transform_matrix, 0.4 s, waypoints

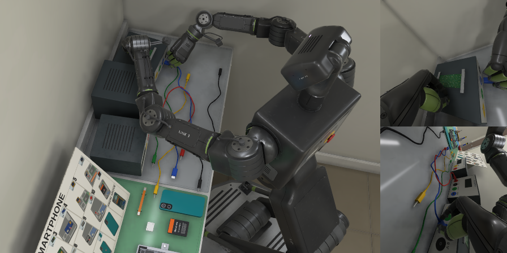R 602 -65 44, 46 27 -84, -48 88 2, 4, tips 15 33 124, 16 59 126, 7 45 63, -10 42 56, -22 42 51. L 676 49 97, 4 -3 -100, -89 46 -5, 0, tips 15 -37 124, 16 -56 125, 6 -44 75, -10 -40 66, -21 -39 59. Base. Camera -184 754 1345, 33 -43 -84, -70 -71 8
right matrix: -0.743 -0.483 0.462 0.602 -0.399 0.875 0.274 -0.065 -0.537 0.019 -0.843 0.044; gripper: 0.004; thumb: 0.015 0.033 0.124; index: 0.016 0.059 0.126; middle: 0.007 0.045 0.063; ring: -0.010 0.042 0.056; little: -0.022 0.042 0.051
left matrix: -0.456 -0.889 0.037 0.676 -0.890 0.455 -0.035 0.049 0.014 -0.048 -0.999 0.097; gripper: 0.000; thumb: 0.015 -0.037 0.124; index: 0.016 -0.056 0.125; middle: 0.006 -0.044 0.075; ring: -0.010 -0.040 0.066; little: -0.021 -0.039 0.059
base: 0.000 0.000 0.000

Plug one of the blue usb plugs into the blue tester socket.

right matrix: -0.744 -0.482 0.463 0.608 -0.397 0.876 0.274 -0.063 -0.538 0.020 -0.843 0.045; gripper: 0.000; thumb: 0.016 0.050 0.119; index: 0.019 0.041 0.118; middle: 0.007 0.044 0.063; ring: -0.010 0.043 0.055; little: -0.021 0.041 0.052
left matrix: -0.451 -0.892 0.031 0.674 -0.893 0.450 -0.031 0.048 0.014 -0.042 -0.999 0.073; thumb: 0.020 -0.039 0.125; index: 0.016 -0.057 0.126
